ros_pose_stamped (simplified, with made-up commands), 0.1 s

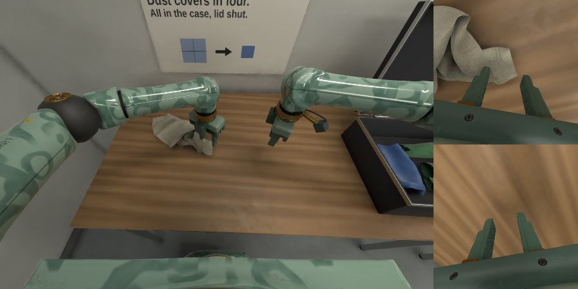R 476 -185 124, 11 1 -99, -92 38 -10, 33. L 515 32 64, 1 -1 -100, -56 -83 1, 46. Base. Head 0 54. Camera 146 0 547, 58 0 -81, 0 -100 0
right_pose: {position: {x: 0.4764, y: -0.1849, z: 0.1240}, orientation: {x: -0.555, y: 0.830, z: -0.029, w: 0.048}}
right_gripper: {position: 0.0330}
left_pose: {position: {x: 0.5151, y: 0.0321, z: 0.0639}, orientation: {x: 0.956, y: -0.294, z: 0.004, w: 0.004}}
left_gripper: {position: 0.0458}
base: {forward: 0.0000, left: 0.0000, turn_left: 0.000}
head: {pan: 0.002, tilt: 0.949}

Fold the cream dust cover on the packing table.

right_pose: {position: {x: 0.4763, y: -0.1849, z: 0.1239}, orientation: {x: -0.555, y: 0.830, z: -0.029, w: 0.048}}
left_pose: {position: {x: 0.5168, y: 0.0319, z: 0.0703}, orientation: {x: 0.944, y: -0.331, z: -0.006, w: 0.003}}
